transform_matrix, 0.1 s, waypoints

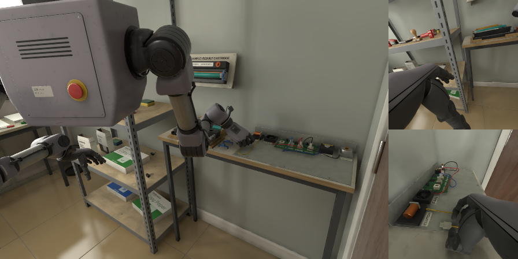R 518 -431 11, 43 -25 -86, -62 -78 -8, 9, tips 15 29 108, 22 63 109, 5 43 74, -11 40 66, -27 38 60. L 222 216 13, 9 -37 -92, -100 -7 -7, 96, tips 15 12 123, 26 -105 124, 5 -106 125, -16 -106 122, -40 -102 103. Base. Camera -498 -387 503, 91 19 -38, 18 -98 -7
right matrix: 0.652 -0.622 0.433 0.518 -0.574 -0.778 -0.255 -0.431 0.496 -0.083 -0.865 0.011; gripper: 0.009; thumb: 0.015 0.029 0.108; index: 0.022 0.063 0.109; middle: 0.005 0.043 0.074; ring: -0.011 0.040 0.066; little: -0.027 0.038 0.060
left matrix: 0.041 -0.995 0.091 0.222 -0.926 -0.072 -0.371 0.216 0.376 -0.069 -0.924 0.013; gripper: 0.096; thumb: 0.015 0.012 0.123; index: 0.026 -0.105 0.124; middle: 0.005 -0.106 0.125; ring: -0.016 -0.106 0.122; little: -0.040 -0.102 0.103
base: 0.000 0.000 0.000

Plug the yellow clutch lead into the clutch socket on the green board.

right matrix: 0.655 -0.615 0.439 0.523 -0.572 -0.783 -0.245 -0.436 0.494 -0.091 -0.865 -0.002; gripper: 0.010; thumb: 0.016 0.029 0.108; index: 0.023 0.063 0.109; ring: -0.011 0.040 0.067
left matrix: 0.037 -0.996 0.085 0.222 -0.927 -0.066 -0.369 0.216 0.373 -0.065 -0.926 0.012
